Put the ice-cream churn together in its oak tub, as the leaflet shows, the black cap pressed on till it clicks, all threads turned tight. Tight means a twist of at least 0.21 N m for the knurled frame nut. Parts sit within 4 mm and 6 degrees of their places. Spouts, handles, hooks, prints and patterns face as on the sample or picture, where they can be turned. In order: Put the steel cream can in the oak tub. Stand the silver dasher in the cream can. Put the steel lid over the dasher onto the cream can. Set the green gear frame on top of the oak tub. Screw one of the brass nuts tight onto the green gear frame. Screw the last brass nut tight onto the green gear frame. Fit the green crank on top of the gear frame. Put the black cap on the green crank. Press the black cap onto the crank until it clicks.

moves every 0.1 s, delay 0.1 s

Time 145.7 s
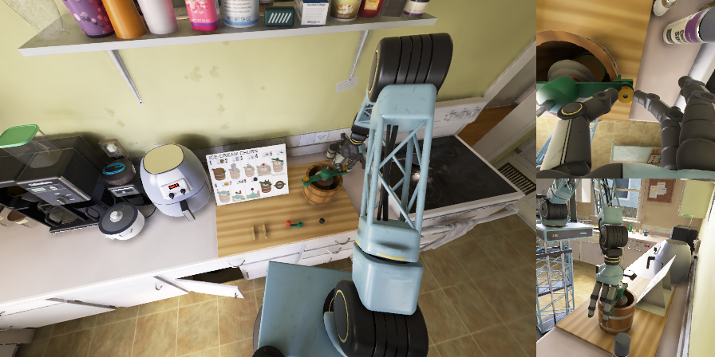C553 R601704422503600500598497519023t500476676i530595676m500522678r470595676e567549351

R499500500500554500500
R499500500500553500500
R500501500500552500500
R500500500500552500500
R500501500500552500500
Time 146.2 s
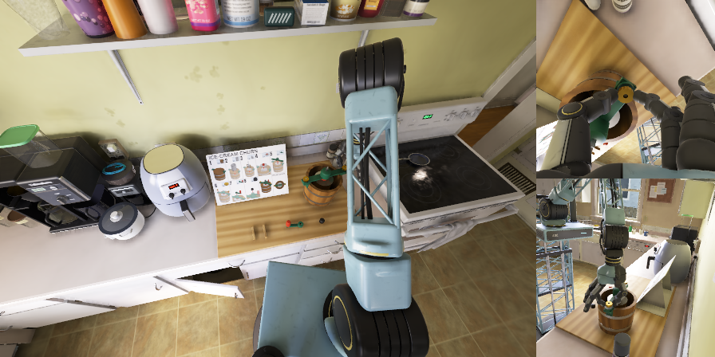C553 R602704422502600498571497430023t500476676i530595676m500522678r470595676e553554356

R500501500500552500500
R499500500500552500500
R499500500500552500500
R500501500500551500500
R500501500500544501500
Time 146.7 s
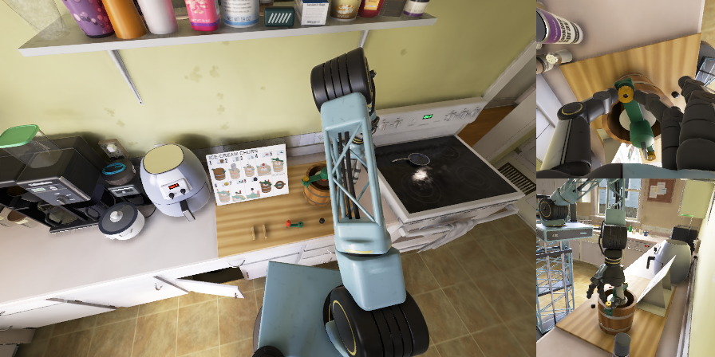C553 R601704422499600497485497401023t500476676i530595676m500522678r470595676e541560359

R500500500500525500500
R500500500500508500500
hold
hold
R500500500500497500500t500505499m500492498
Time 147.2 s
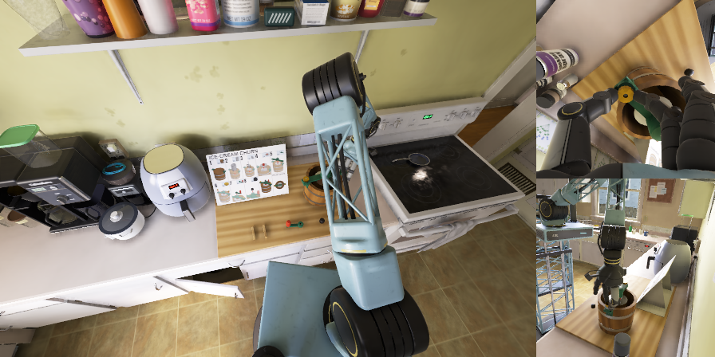C553 R602704422498600497455496411022t500476676i530595676m500522678r470595676e538563361

R500500500500492500500t500501500m500498500
R500500500500475500500t500499500m500501500
R500500500500458500500
R500500500500450500500t500499500m500501500
R500500500500449500500t500499500
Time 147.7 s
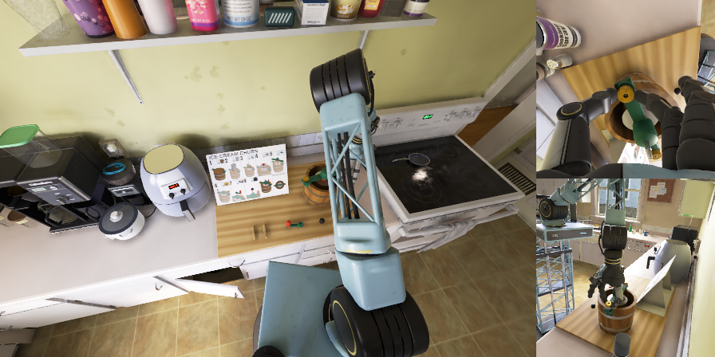C553 R601704422499600496496496400027t500474676i530595676m500524678r470595676e541561360

R500500500500448500500t500497499m500502499
R500499500500448499500m500502499
R500499500500448500500
R499500500500448500500i500510495m500501500r500510495
R501500500500447500500t500499500i500516492r500515492
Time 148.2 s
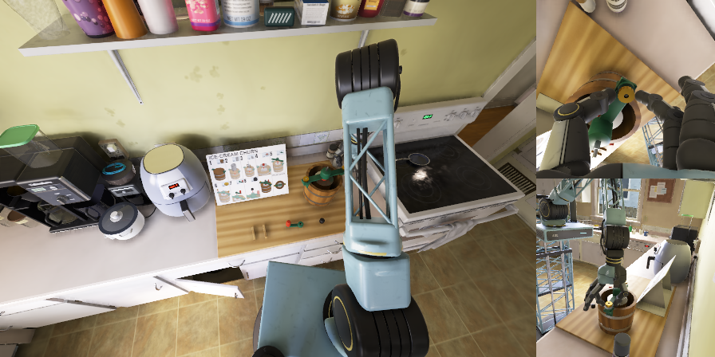C553 R602704422502600497578496438032t500471675i530595676m500527677r470595676e552554356

R500500499500446500500i500517490m500501501r500518489
R500499499500446500500i500515490r500516489
R500500499500447500500i500514489r500514490
R501500499500447500500i500512491r500510492
R501500499500446500500i500508493r500507494
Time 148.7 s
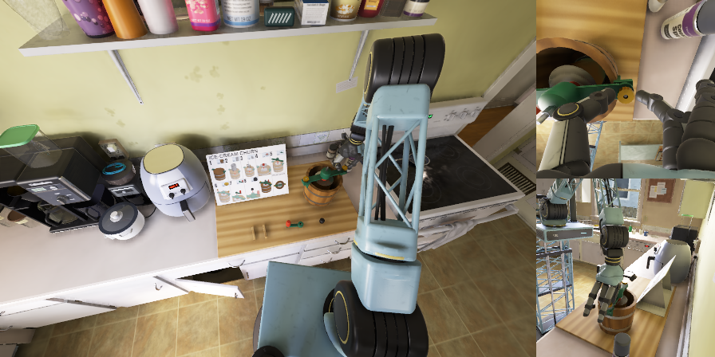C553 R601704422504600500595496530033t500471675i530618662m500528678r470619662e565549352

R500500499500446500500r500504496
R500500499500447500500i500502498r500503498
R500500500500447500500r500502499
R501499500500446500500
R501499500500446500500
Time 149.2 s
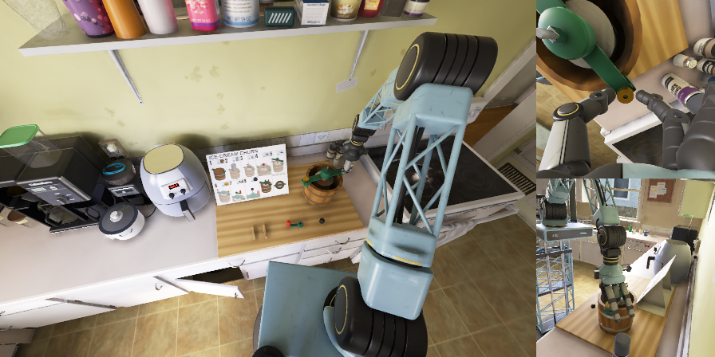C553 R601704422502600503528496596033t500471675i530625657m500528678r470625656e580547347

R501500500499447500500e537504490
R501500500499447500500
R501500500500447500500
R500501499500447501500
R500501499500448500500
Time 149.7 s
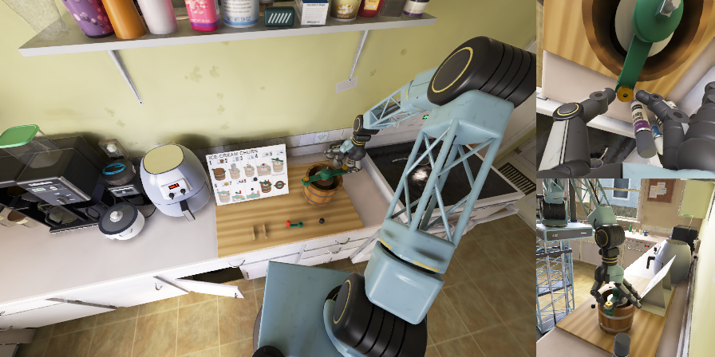C553 R601704422499600503437497577033t500471675i530625657m500528678r470625657e598549342

R501500500500458500500
R500500500500478500500
hold
R499500500500500500500
hold
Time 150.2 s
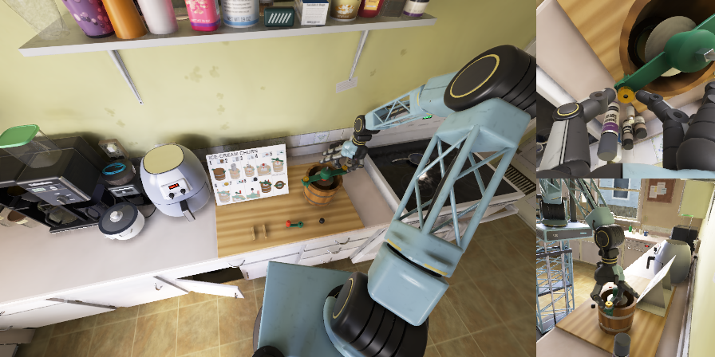C553 R602704421497600502408497539033t500471675i530625657m500528678r470625657e607552340

Rt500502501m500496500
R500500500500502500500t500504501m500494500
R500500500500503500500
R500500500500504500500t500505500m500494500
R500499500500505500500t500506500m500499500
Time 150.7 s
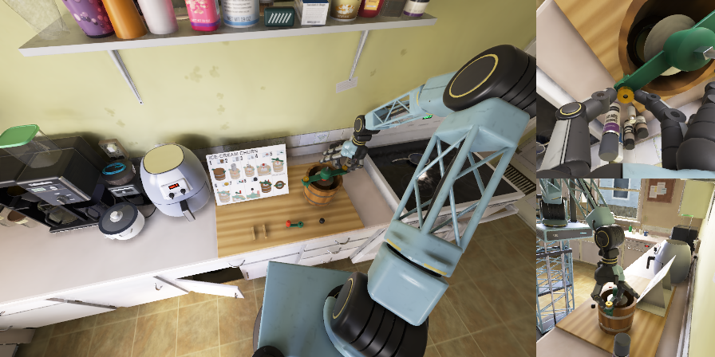C553 R602704421497600502409497541026t500474676i530625657m500523679r470625657e607552340

R500499500500507500500t500502499m500497499
R500500500500511500500t500504498i500498502m500493497r500499501
R500500500500517500500t500506497i500493506m500488495r500495504
R500500500500526500500t500508497m500486495r500491508
R499499500500538501500i500492506
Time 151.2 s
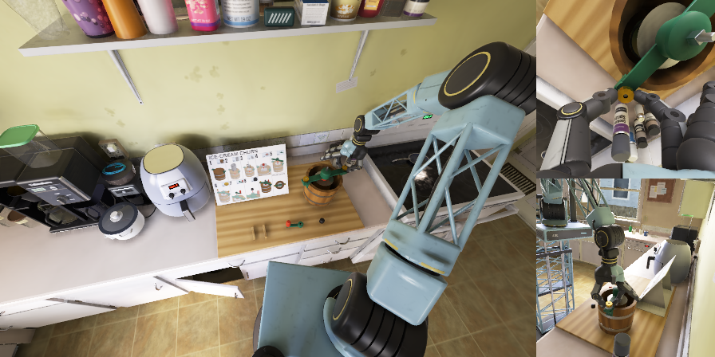C553 R602704421498600502420497560023t500475676i530621660m500522678r470622660e604551341

R499499500500547501500i500492506r500492506
R499499500500552500500i500492506m500488496r500492506
R499499500500554500500i500492505r500492506
R499499500500554500500i500492505r500492505
R499499500500554500500i500492505r500495503
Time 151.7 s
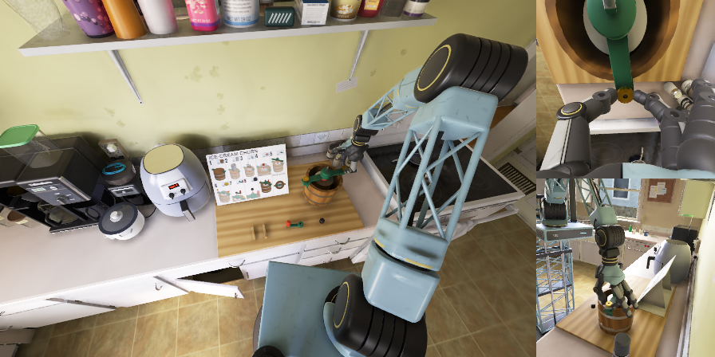C553 R602705421500600503496497600023t500475676i530610668m500522678r470610669e591548344

R499499500500553500500i500492505r500498501
R499499500500553500500i500492505r500496502
R499499500500554500500i500493504r500495503
R499499501500554500500
R499499501500554500500r500496502
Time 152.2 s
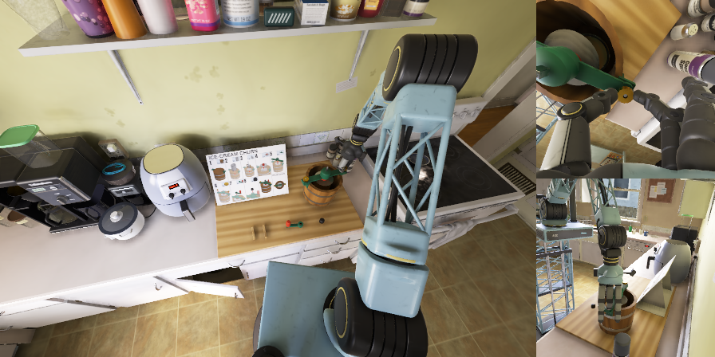C553 R601705421502600502580497560023t500475676i530599675m500522678r470603673e574548349

R499499501500553500500
R499500501500553500500
R499499501500554500500i500499500r500498501
R500499501500554500500
R500500501500553500500
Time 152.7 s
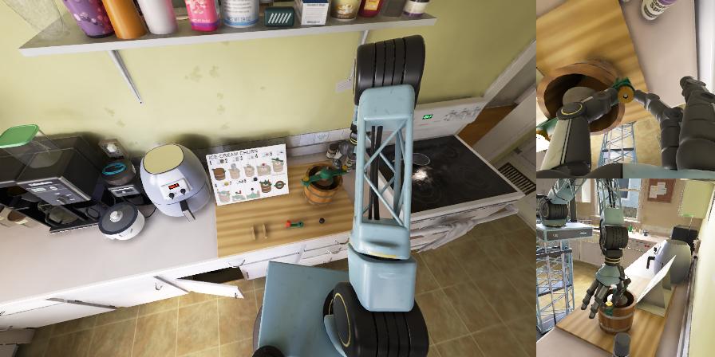C553 R601705421503600499594497467023t500475676i530597676m500522678r470599675e559551354

R500500501500553500500i500498501r500498500
R500500501500552500500
R500500501500552500500
R500500500500551500500i500499500r500498501
R500500500500551500500
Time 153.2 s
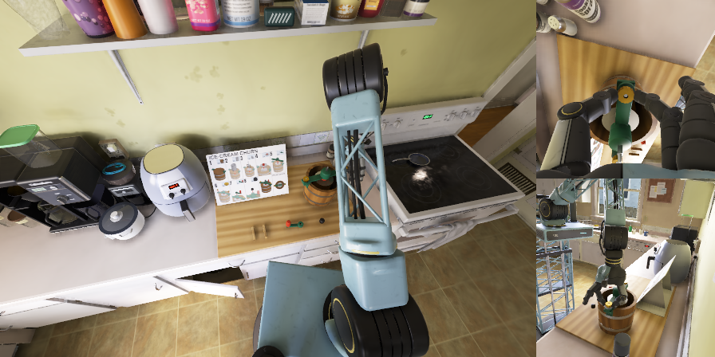C553 R602705422501600497528497404023t500476676i530595677m500522678r470597675e547557358

R500500500500551501500
R500500500500549501500
R500500500500533500500
R500500500
R500499500500502500500
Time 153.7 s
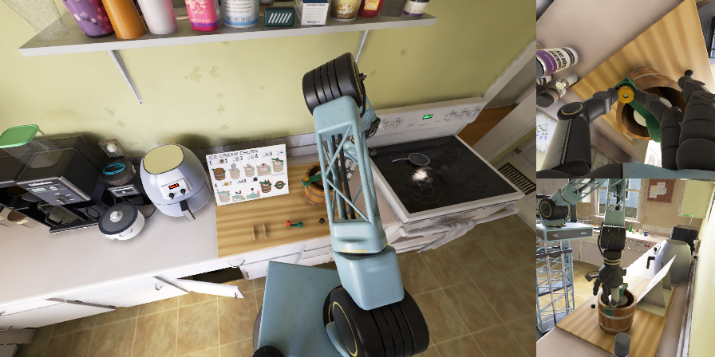C553 R602705422498600497455497411023t500476676i530594676m500522678r470595676e538563361

hold
R500499500500499500500t500505499m500490497
R500499500500497500500t500502499m500496499
R500499500500492500500t500499500m500501500
R500499500500477500500
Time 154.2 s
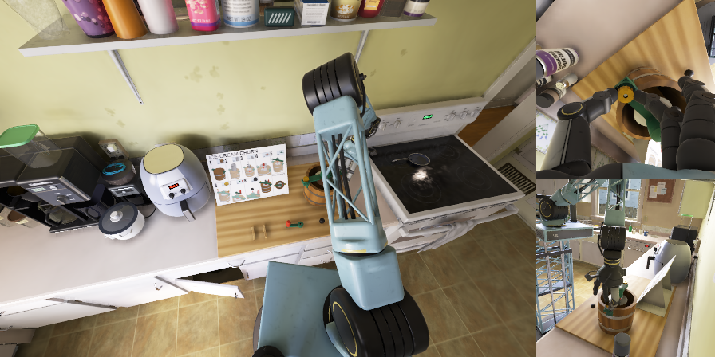C553 R602705422498600497457497410024t500475676i530594676m500523678r470595676e538563361

R500500500500460500500t500499500m500501500
R500500500500450500500t500499500m500501500
R500500500500448500500t500497500m500502500
R500500500500449499500t500496499m500503499
R500499500500449499500t500497500
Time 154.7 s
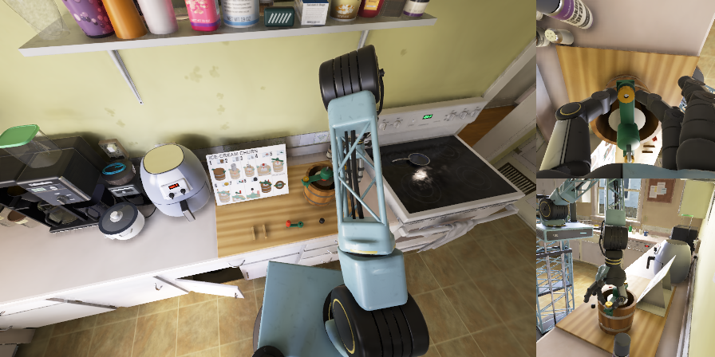C553 R602705422500600497531497405029t500473676i530594676m500526679r470595676e545558359

R499499500500448500500i500514493r500514493
R500500499500447500500i500517491r500517491
R501500499500447500500i500517490r500521487
R500500499500447500500i500516489r500515490
R499499499500446500500i500514489r500513490
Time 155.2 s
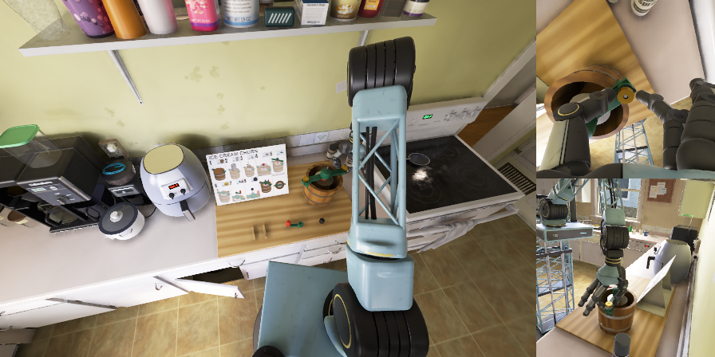C553 R602705422503600499595496470034t500471676i530611668m500528678r470613666e556552355

R500500499500446500500i500511491r500509493
R501500500500447500500
R501500500500447500500i500503497r500503497
R500500499500446500500i500502499
R500500499500446500500
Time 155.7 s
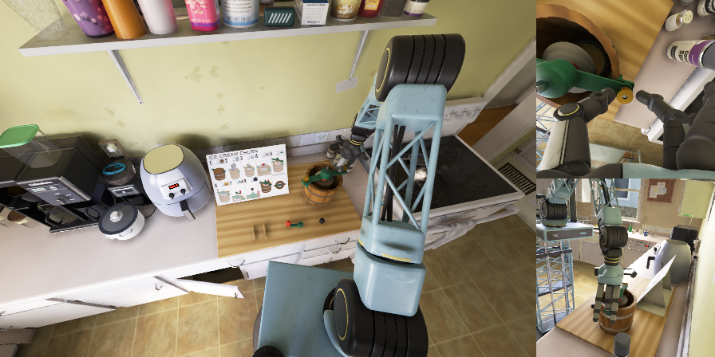C553 R601705422503600502578496563034t500470676i530624657m500528678r470623659e571548350

R500499499500447500500r500504497
R501499500500447500500
R501500500500446500500r500503497
R501500500500446500500
R501500500500447500500
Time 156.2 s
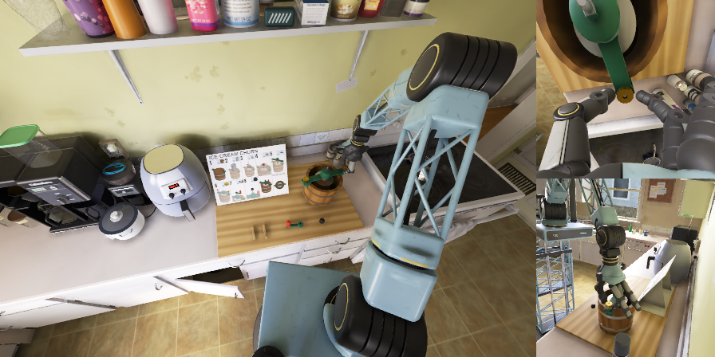C553 R601705422500600504491497600034t500470676i530625657m500528678r470625657e587547345

R500500500500447500500
R500501499499447500500
R500501499499448500500
R500500500500456500500
R500500500501476500500
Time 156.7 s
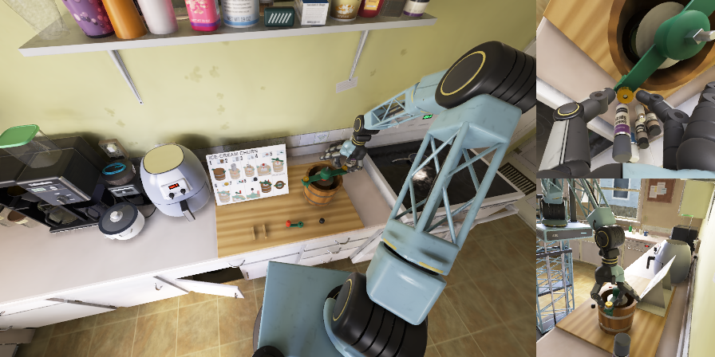C553 R601705421498600502414497551034t500470676i530625657m500528678r470625657e603551341

R500500500500493500500
hold
hold
Rt500503500m500498500
R500500500500502500500t500505500m500496500
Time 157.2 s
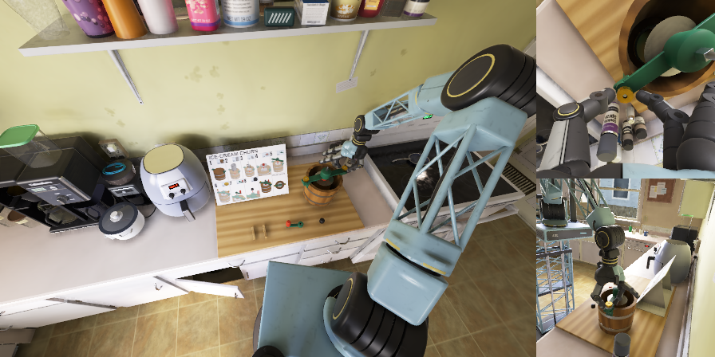C553 R601705422497600501408497539034t500470676i530625657m500528678r470625657e606552340

R500500500500504500500
R500500500500505500500t500505500m500496500
R500499500500507500500t500499500m500496500
R499499500500509500500t500499500m500496500
R499500500500514500500t500502500m500499500
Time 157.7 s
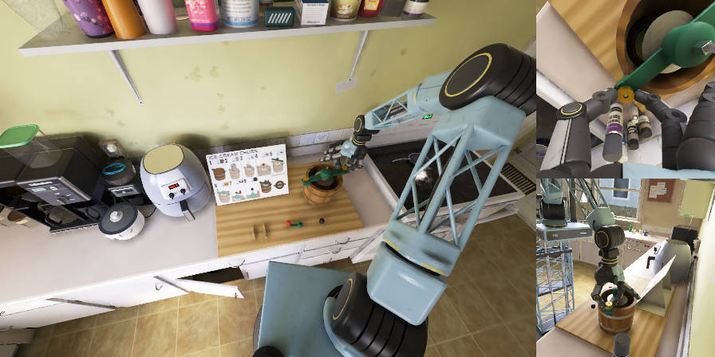C553 R601705422497600502412497547026t500474676i530625657m500524678r470625657e605552341

R500500499500521500500t500506498i500498502m500495498r500497503e493497501
R500500499500534500500t500510497i500494505m500492497r500493506
R500500500500546500500i500491508m500490496
R499500500500553500500i500491507m500489497r500492506
R499499500501554500500t500508498i500492506r500492506
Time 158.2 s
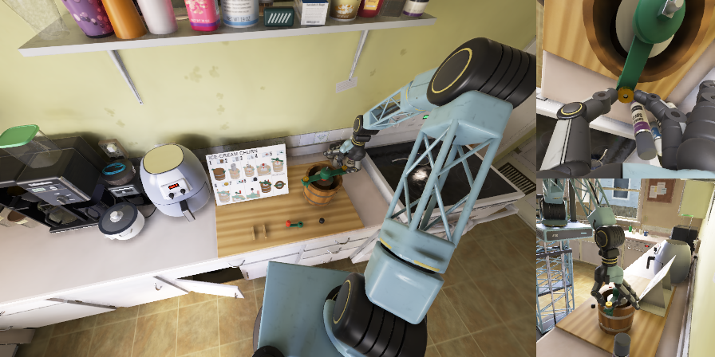C553 R601705421499600503452497588024t500475676i530618662m500523677r470619662e598549343

R499499500501554500500i500492506m500490497r500492506
R499499500500554500500i500492505r500492505
R499500501500554500500i500492505r500492505
R499500501500553500500r500492505
R499499501500553500500i500493504r500492505
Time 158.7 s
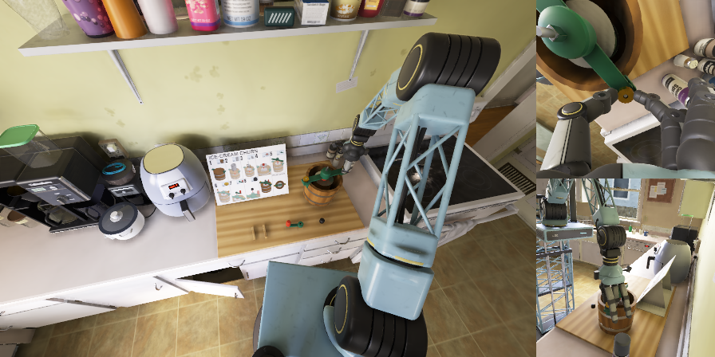C553 R601705421502600503546497589023t500476676i530606671m500523678r470607670e581547347

R500500501500554500500i500494503r500492505
R500500501500554500500
R500500501500554500500i500496502
R500500501500553500500i500496502r500499500
R500499501500553500500
